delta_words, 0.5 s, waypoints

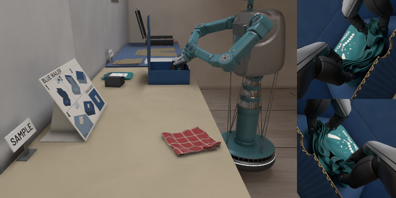R 206 461 1902, -8 100 1, -95 -7 -29, 4, tips 16 35 124, 21 54 126, 3 54 125. L 201 461 1782, -7 100 0, 92 7 -38, 1, tips 17 -40 125, 16 -58 125, 4 -54 126. Base. Camera 503, -1 34 94, 100 2 0

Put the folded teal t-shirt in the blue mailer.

R down 2 tipright 1 close 4t502529487i498479490m501490495 L down 2 tipaway 0 close 1t502470485i503520492m501513493
